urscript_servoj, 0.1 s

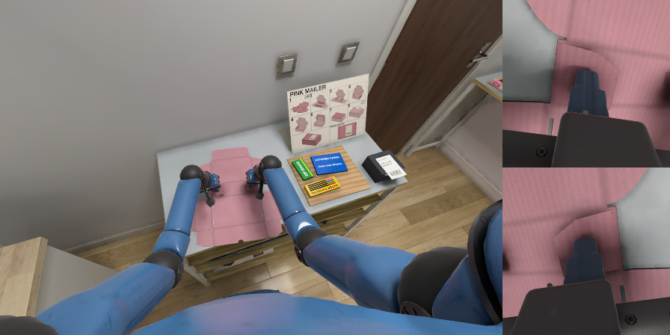R joints -9 19 66 13 -68 8, 595 -82 31, 25 26 -93, 0 -96 -27, 0. L joints -10 19 66 13 -67 10, 594 74 31, 26 -26 -93, 1 -96 27, 0. Torso joints 822. Base. Head -8 56. Camera 101 -10 887, 56 -8 -83, -14 -99 0
servoj([-0.1630, 0.3259, 1.1546, 0.2351, -1.1854, 0.1375]) # right
rq_move(255) # right
servoj([-0.1802, 0.3236, 1.1564, 0.2296, -1.1739, 0.1709]) # left
rq_move(255) # left
set_torso([0.822])
set_base([0.000, 0.000, 0.0000])
set_head([-0.1413, 0.9705])

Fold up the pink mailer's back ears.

servoj([-0.1820, 0.3272, 1.1609, 0.1915, -1.1906, 0.1630]) # right
servoj([-0.1989, 0.3236, 1.1642, 0.1869, -1.1787, 0.1960]) # left
rq_move(254) # left
set_base([0.000, 0.000, 0.0003])
